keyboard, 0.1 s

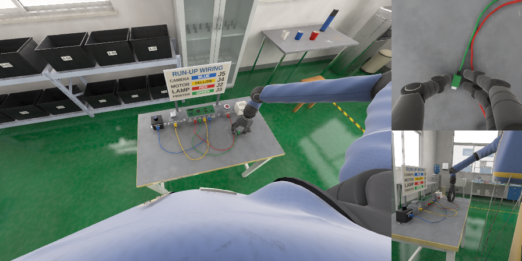R 328 855 519, 0 100 0, -98 0 22, 26, tips 0 -25 176, 15 23 178, -15 24 178. Camera 880, 0 85 53, 100 0 0

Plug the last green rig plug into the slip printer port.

> f1 w1
